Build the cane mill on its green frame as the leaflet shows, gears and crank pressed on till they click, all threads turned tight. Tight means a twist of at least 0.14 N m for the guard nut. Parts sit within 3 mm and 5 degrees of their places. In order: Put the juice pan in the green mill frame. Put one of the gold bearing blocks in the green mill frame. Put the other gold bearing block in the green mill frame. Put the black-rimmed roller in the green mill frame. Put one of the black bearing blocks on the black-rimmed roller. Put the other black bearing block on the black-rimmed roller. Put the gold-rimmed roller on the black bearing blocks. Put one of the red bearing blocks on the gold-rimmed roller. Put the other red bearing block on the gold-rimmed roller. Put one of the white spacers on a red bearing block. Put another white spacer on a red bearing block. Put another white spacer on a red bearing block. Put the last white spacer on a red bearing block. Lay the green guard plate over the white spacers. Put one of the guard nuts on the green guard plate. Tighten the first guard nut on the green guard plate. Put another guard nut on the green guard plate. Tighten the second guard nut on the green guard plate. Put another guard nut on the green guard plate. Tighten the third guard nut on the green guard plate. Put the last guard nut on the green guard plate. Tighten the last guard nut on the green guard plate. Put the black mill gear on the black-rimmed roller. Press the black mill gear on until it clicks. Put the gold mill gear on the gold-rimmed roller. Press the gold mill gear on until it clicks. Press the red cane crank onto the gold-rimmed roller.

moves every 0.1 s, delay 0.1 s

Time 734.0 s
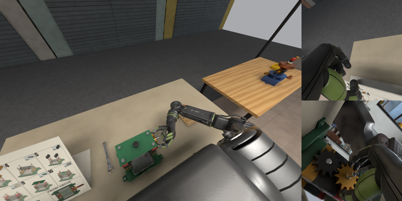C547 R505626295411500454546511412047t515512625i524573626m506575625r490540566l479539559e593603297 L378569271500600500589500455014t517474606i517432607m506457574r490460566l479461559e371542193 E472547

Rt502528495i498488497m500487497r500500497l500500497
Rt503537490i497482495m499483495l501500497
Rr500500497
R503499500t502535489i498479494m499483494r500500497l501501498
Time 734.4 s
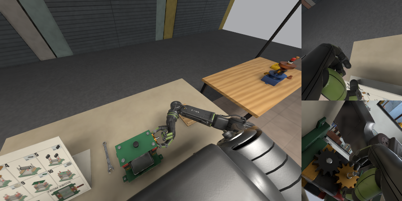C547 R505626296411500454546511412040t516517624i523572625m506572625r490540563l479540557e593603297 L378569271500600500589500455014t517474606i517432607m506457574r490460566l479461559e371542193 E472547

R504499501t502535489m500482494l501500498
R505499501t502536489i499478494r500500497l500500498
R505499502m499482494l500500498
Ri498479494r500501497l500500498
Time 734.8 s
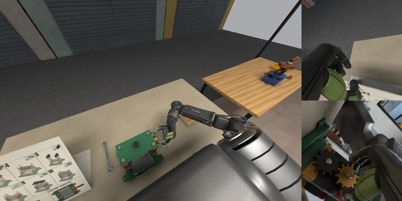C547 R506626296411500454546511412039t515517624i524571625m507571625r490540560l479540554e594603297 L378569271500600500589500455014t517474606i517432607m506457574r490460566l479461559e371542193 E472547

hold
Rr500501498l500501498
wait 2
R502499500r500501499l500501499
R500499499
R499499499
